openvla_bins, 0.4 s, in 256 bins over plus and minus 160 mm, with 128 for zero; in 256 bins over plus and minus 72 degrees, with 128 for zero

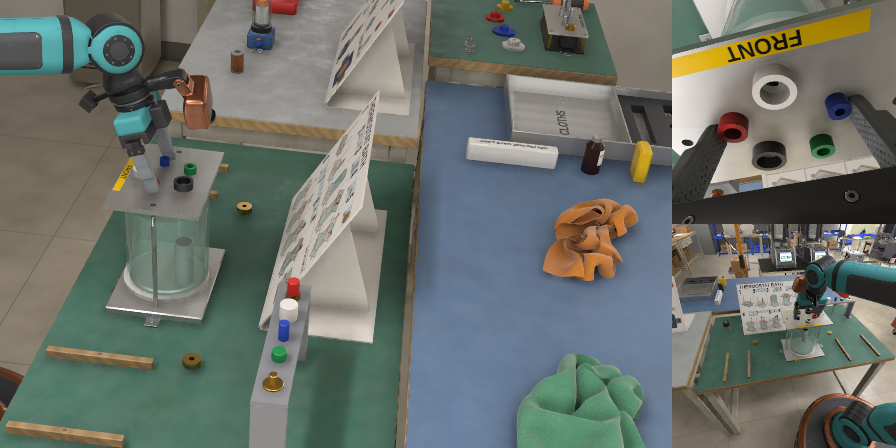R -288 -90 1668, 24 83 50, 10 -53 84, 99. Camera 1841, 7 -84 -54

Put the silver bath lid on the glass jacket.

127 138 136 127 129 127 204
